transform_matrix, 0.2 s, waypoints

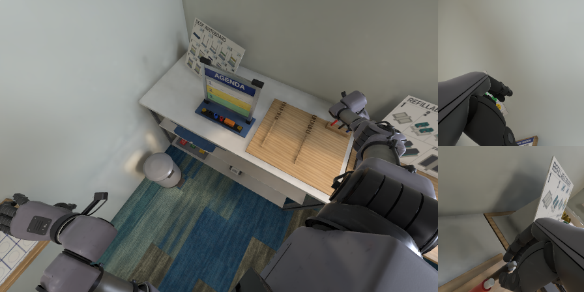R 48 -886 106, -5 -4 -100, -71 -71 6, 17, tips 15 30 124, 22 62 126, 5 63 125, -11 40 66, -27 38 59. L 560 273 397, 65 28 -71, -56 -45 -69, 96, tips 15 12 123, 26 -105 124, 5 -106 125, -16 -106 122, -40 -102 103. Base. Camera 202 -41 869, 29 -28 -92, -70 -71 0
right matrix: 0.707 -0.706 -0.047 0.048 -0.708 -0.705 -0.045 -0.886 -0.001 0.065 -0.998 0.106; gripper: 0.017; thumb: 0.015 0.030 0.124; index: 0.022 0.062 0.126; middle: 0.005 0.063 0.125; ring: -0.011 0.040 0.066; little: -0.027 0.038 0.059
left matrix: 0.515 -0.564 0.645 0.560 -0.848 -0.448 0.284 0.273 0.129 -0.693 -0.709 0.397; gripper: 0.096; thumb: 0.015 0.012 0.123; index: 0.026 -0.105 0.124; middle: 0.005 -0.106 0.125; ring: -0.016 -0.106 0.122; little: -0.040 -0.102 0.103
base: 0.000 0.000 0.000

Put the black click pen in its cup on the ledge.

right gripper: 0.009; thumb: 0.015 0.034 0.124; index: 0.021 0.056 0.126; middle: 0.005 0.058 0.125
